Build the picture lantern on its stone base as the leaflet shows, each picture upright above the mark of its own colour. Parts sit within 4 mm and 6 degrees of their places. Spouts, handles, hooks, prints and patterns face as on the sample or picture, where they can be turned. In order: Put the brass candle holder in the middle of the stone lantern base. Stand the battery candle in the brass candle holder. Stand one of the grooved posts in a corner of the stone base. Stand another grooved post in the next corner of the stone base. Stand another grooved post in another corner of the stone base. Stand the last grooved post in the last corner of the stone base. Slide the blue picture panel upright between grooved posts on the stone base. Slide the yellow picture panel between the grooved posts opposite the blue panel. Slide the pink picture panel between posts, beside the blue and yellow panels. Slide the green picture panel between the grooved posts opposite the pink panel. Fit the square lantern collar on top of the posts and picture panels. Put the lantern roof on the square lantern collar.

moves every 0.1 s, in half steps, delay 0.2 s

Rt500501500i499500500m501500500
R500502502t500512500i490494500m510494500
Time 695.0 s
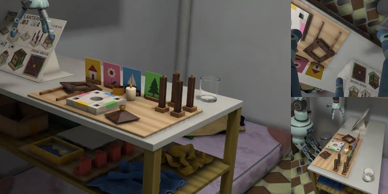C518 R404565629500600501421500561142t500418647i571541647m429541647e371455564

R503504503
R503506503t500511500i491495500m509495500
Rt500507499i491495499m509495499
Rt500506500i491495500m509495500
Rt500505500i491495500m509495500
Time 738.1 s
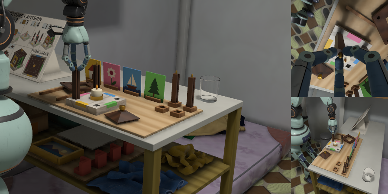C518 R443590611500600503564498577011t500488645i513507646m488506646e418460560

R500496500t500497501i504502501m497503501
Rt500495501m494504502
Rt500496501
Rt500496501i502502501m496502501
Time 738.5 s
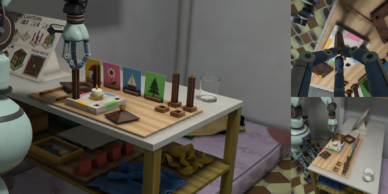C518 R443588611500600503564498577012t500486646i513507645m488506646e418459559

hold
hold
R519490502t500494500i506503500m495503500
R542478505t500492500i508504500m493504500
R567464507m494504500
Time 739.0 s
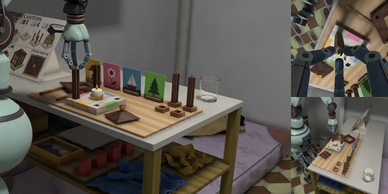C518 R443588611500600503564498577019t500482647i515509646m485508647e418459559

R584456509
R597458510498500500500
R604464513
R610478513
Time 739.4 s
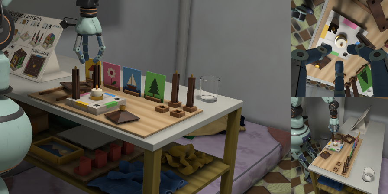C518 R459580613500600503564498577034t500475647i522513646m478512647e423460558

R610490513
R610504513498498499500
R612514513
R612520513
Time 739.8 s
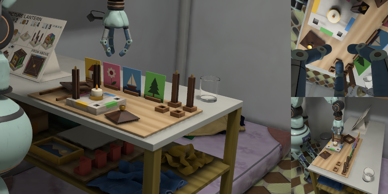C518 R483575616499600502564499577035t500475647i522513646m478513647e434467563

R612520513
R612520513500500498500
R610520513
R606520512
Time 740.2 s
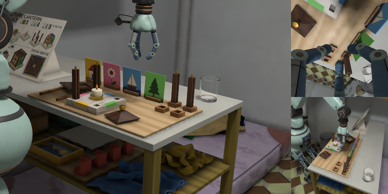C518 R507579618499600501563500578035t500475647i522513646m478513647e450481569

R597520510500500498500
R578516509
R553510506
R526504504
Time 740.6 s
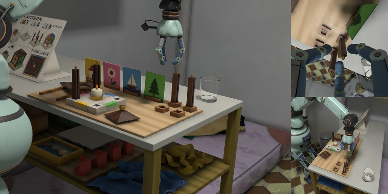C518 R529584621499600500563501578035t500475647i522513646m478513647e463498573

R509500502
hold
hold
R500518500500498498500
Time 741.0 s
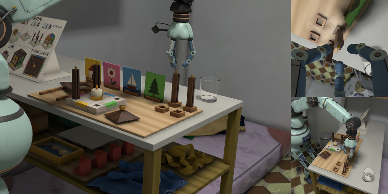C518 R534584622500600500563500578035t500475647i522513646m478513647e465502574

R500538500
R498562500
R500578502
R500580500
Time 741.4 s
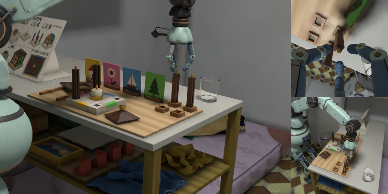C518 R534592622500600500562500578035t500475647i522513646m478513647e466504574

R500570500t500505500i496498500m505497500
R498552500
R498534500t500505500
R500516500t500505500i496498500m505497500
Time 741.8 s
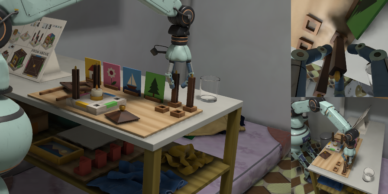C518 R534607622500600500562500578029t500478647i520512646m481511647e468511576

Rt500505500i496498500m505497500
Rt500505500i496498500m505497500
Rt500501500i498499500m501500500
Rt500504498i495497498m506497497
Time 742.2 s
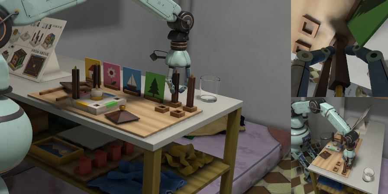C518 R534609622500600500562500578020t500483647i517510647m485509648e468512576

Rt500508496i490494495m511494494
R500496500t500511494i486492492m515491491
R500478500t500510495m514492492
R500458500500498500500
R498440499500486500500
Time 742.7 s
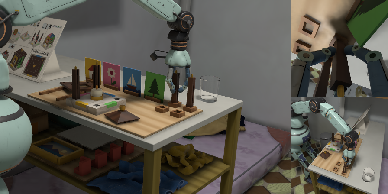C518 R534608622500600500562500578017t500484646i516509646m486508646e468511576

R491432496500474500500
R475448491500470500500
R462472486500470500500
R455486484499468502500
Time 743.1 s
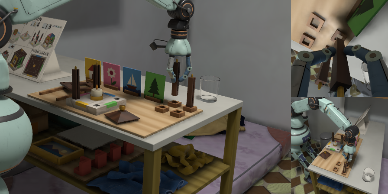C518 R533596621501600500552499586017t500484646i516509646m486508646e465502574

R453490482499466502500
R446494480500464502500
R439498477500462500500
R432500475500462500500
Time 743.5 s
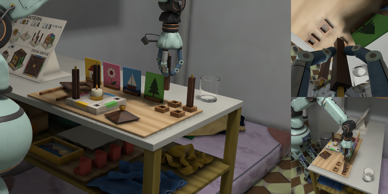C518 R523593617500600500529500596017t500484646i516509646m486508646e458491571

R431500475499462502500
R431498475499462502500
R432498475500462502500
R430500473500462502500
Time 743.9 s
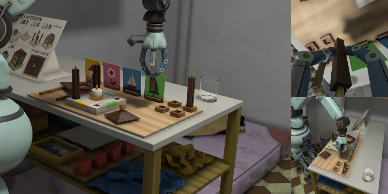C518 R508593612500600500500500600017t500484646i516509646m486508646e450480568

R432500475499464502500
R435500476499464502500
R437502478500462502500
R441504477500464500500i486494493m514494493
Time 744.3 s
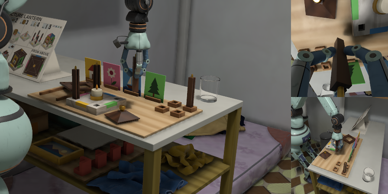C518 R493593606500600500472500596017t500484646i516509646m486508646e442472565

R439506477500466500500
R433508477499466502500
R428512474499464502500
R432516475500462502500
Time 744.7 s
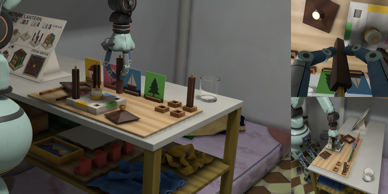C518 R480594601500600500447500585017t500485646i516509646m486508646e435467562

R444520478500466502500
R459524485500478502500
R475526491500488500500
R489516496
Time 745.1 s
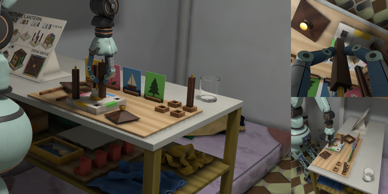C518 R466598596499600500427499568017t500485646i516509646m486508646e431464561

hold
hold
R500508498501502504500
R501514496503502503500
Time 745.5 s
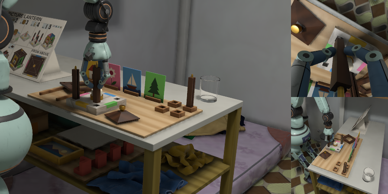C518 R464601595499600500425500566017t500485646i516509646m486508646e431465562

R501514498502502501500
R500512500
R500512500
R500510500
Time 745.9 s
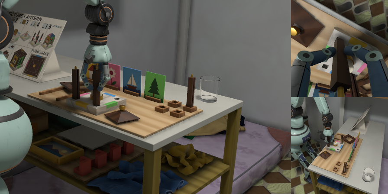C518 R464603594497600501426497567017t500485646i516509646m486508646e433466563

Rt500508497i485494493
R500506500
hold
hold
R500504498
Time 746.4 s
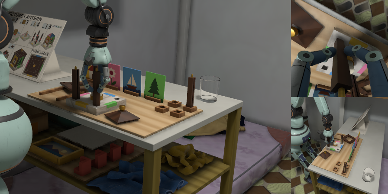C518 R464604595498600501426497567017t500485646i516509646m486508646e434467563

Rt500505498i489496495m511496495
Rt500502499i496498498m504498498
Rt500499500i501500500m499500500
R500502500t500497500i503501500m497501500
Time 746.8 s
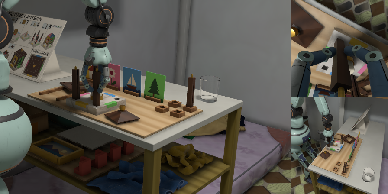C518 R464604594498600501426497567018t500485646i516510646m486508646e434467563

Rt500495500i504502500m496502500
Rt500492500i506504500m493504500
Ri504503500m495504500
Ri501501500
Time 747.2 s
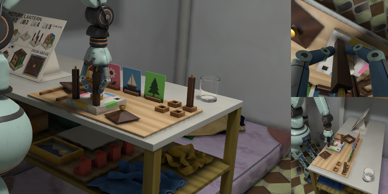C518 R464604594498600501426497567027t500480646i520511646m482510646e434467563

Rm499501500
Rt500500501
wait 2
Ri500500501
R500498500
R498480499
R498460499
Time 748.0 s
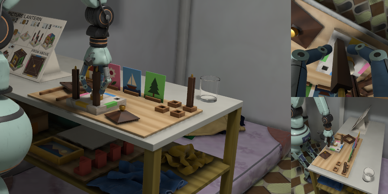C518 R464604594498600501426497567033t500476647i521513646m479512647e434467563

R500436500
R500424500t500506500i495497500m504498500
R500432500
R500452500t500506500i495497500m504498500
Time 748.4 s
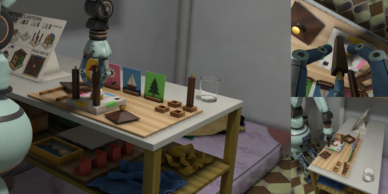C518 R464594594498600501426497567033t500476647i521513647m479512647e427461556

R502476500t500506500i495497500m504497500
Rt500506500i495497500m504497500
R500504502t500506500i495497500m504497500
R500508502t500506500i495497500m505498500
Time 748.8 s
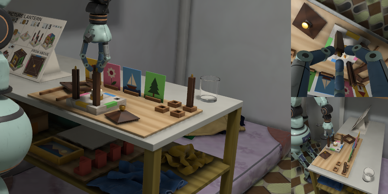C518 R464585594498600501426497567020t500484647i515509647m483510647e423458553

R500512500t500506500i495497500m505498500
R500514500t500506500i499499499m505498500
R500520498t500506500m501499500
R498524499t500503498i493494496m506496497
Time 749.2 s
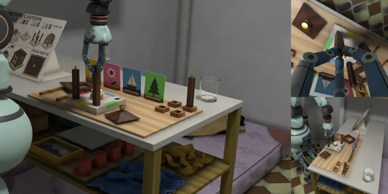C518 R464586594498600501426497567010t500491647i512508648m487508648e424459553

R498526499t500503497i489491494m509494494
R498530499m509494495
R500532498
R500530498i489493495
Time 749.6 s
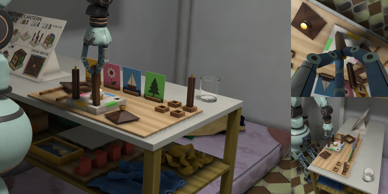C518 R464588594498600502426497567007t500495645i513508647m487507647e425460555

hold
R500516498
R500510500
R500500500
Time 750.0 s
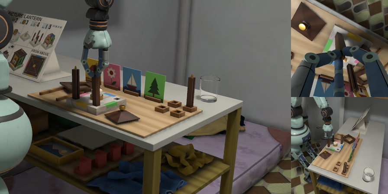C518 R464590594498600502426497567007t500495644i513508647m486506647e426460555

R500494500
R500490500
R500490500t500498500i493498497m507499497
Rt500492502i499502499m502502499
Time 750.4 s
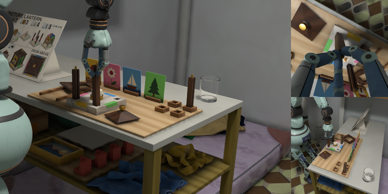C518 R464589594497600501426497567006t500495645i512505647m486505647e425460555

Rt500488502i507505501m495505501
Rt500489502i508506501m495505501
Ri506504501m495505501
Rm498502500
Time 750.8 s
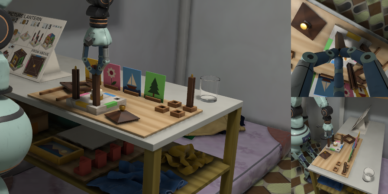C518 R464588594498600501426497567011t500486646i511506646m487506646e425459554

hold
hold
hold
R504482501
R515464503500498500500t500494500i505503500m495503500
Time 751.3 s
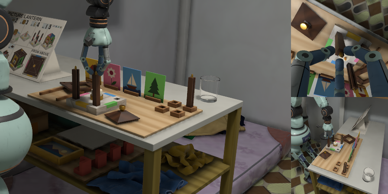C518 R464588594498600501426497567020t500482647i516509647m485509646e425459554

R545462508500492500500t500493500i507504500m493504500
R575474515500484500500
R597488520500480500500t500497500
R605500521500480498500i501501500
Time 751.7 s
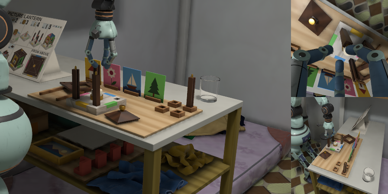C518 R473581596497600501422497562032t500476647i521512647m479512646e426460554

R605504521500480498500
R605504519500478498500
R607506520501478498500
R605506521501480498500
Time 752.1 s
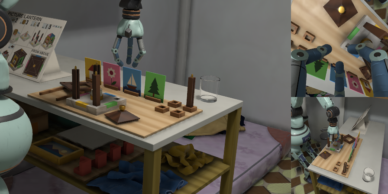C518 R496581601498600500413498549035t500475647i522513647m478513646e440468560

R605508521499480496500
R605508521499480496500
R605508521501478498500
R603506519501480498500
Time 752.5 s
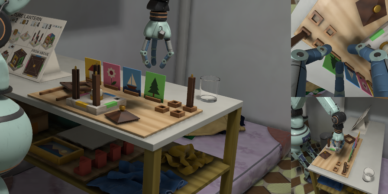C518 R519582605499600500406499534035t500475647i522513647m478513646e454481564

R603506519500480498500
R595506519500482498500
R573506516501486498500
R550504511501490498500
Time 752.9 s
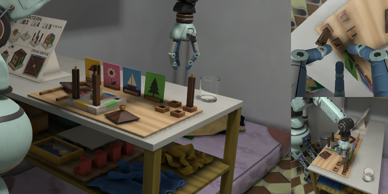C518 R541584609499600499402499520035t500475647i522513647m478513646e468501568

R524500505
hold
hold
R500500500
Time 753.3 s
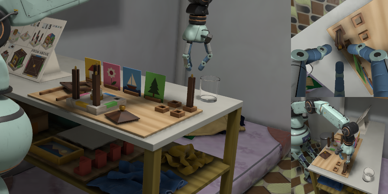C518 R548584611499600500401500515035t500475647i522513647m478513646e473511569

R502502501
R500518502
R498538500500500498500
R498562500
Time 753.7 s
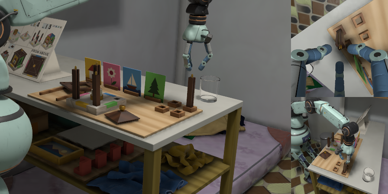C518 R548586611500600500401500515035t500475647i522513647m478513646e473511569

R500578500
R502580501502498500500
R500570500t500506500i496497500m504498500
R500550500
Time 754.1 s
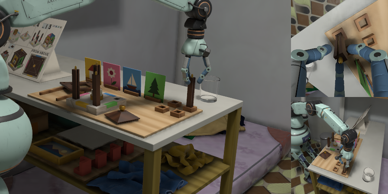C518 R548601611500600500401500515035t500475647i522513647m478513646e474516570

R500532500t500506500i496497500
R500516500t500506500i495497500m504498500
Rt500506500m504498500
Rt500506500i495498500m504497500
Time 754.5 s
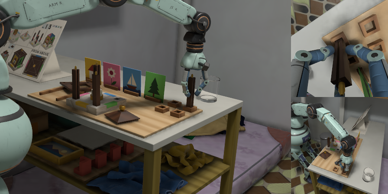C518 R548609611501600500401500515024t500482647i518510647m482511646e475520570

Rt500501499i499499499m500499500
Rt500505497i494496497m505496497
Rt500509495i489493494m511493494
R500498500t500512494i486492492m514492492
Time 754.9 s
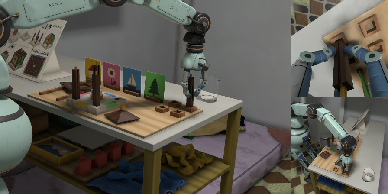C518 R548609611501600501401501515020t500484647i516509647m483510647e475520570

R500482500t500511495
R500462500500504500500m513492493
R500454500500516500500
R496460501500526500500
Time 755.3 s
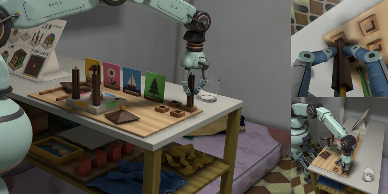C518 R548605611501600501401501516017t500486646i515508646m484510646e475517570

R482470502500530500500
R467480501498532500500
R469488501498534500500
R478496501500536500500i487495493
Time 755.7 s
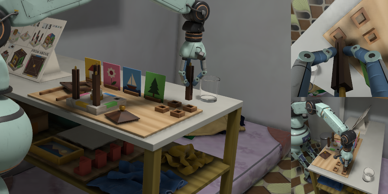C518 R544598611501600500407501537017t500486646i515508646m484510646e472510570

R482500502500536500500
R480498503500538500500
R478498501500538500500
R478496501500538498500
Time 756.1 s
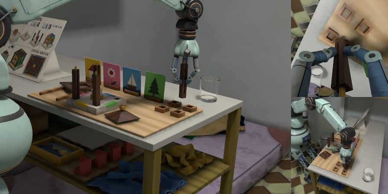C518 R539598612501600500421501561017t500486646i515508646m484510646e469505570

R476498502500536498500
R474498502500538500500
R472500502500538500500
R472500502500538500500
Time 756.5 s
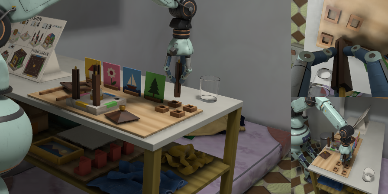C518 R534597612502600500441501581017t500486646i515508646m484510646e466499570

R471500501500538500500
R469500501500538500500
R468500503500538500500
R470500503500536500500
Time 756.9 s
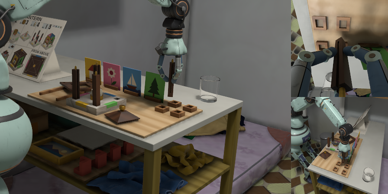C518 R528597612502600499467501594017t500486646i515508646m484510646e462495571

R469500501500536500500
R469500501500538500500
R469498501500538500500i487495494m513491493
R468500503500538498500
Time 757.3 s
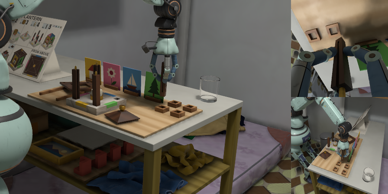C518 R521597612502600499495501600017t500486646i515508646m484510646e458490571

R470500503500538498500
R469500501500538500500
R469498501500536500500
R468500503500538500500
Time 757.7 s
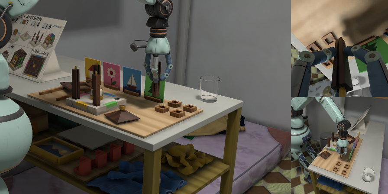C518 R514597613502600499524501597017t500486646i515508646m484510646e455486571

R470500503500538500500
R470500503500538500500
R469500501500538498500
R467500501501538498500
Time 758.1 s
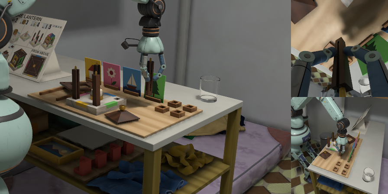C518 R507597613502600498550501586017t500486646i515508646m484510646e451483571

R469498501502536500500
R469500501500538500500
R470500503500538498500
R470500503500536498500
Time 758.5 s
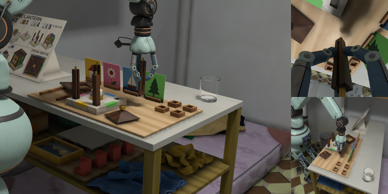C518 R501597614502600498573500568017t500486646i515508646m484510646e448480571

R469500501500538500500
R469500501502538500500
R470500503501538498500
R468500503500538498500
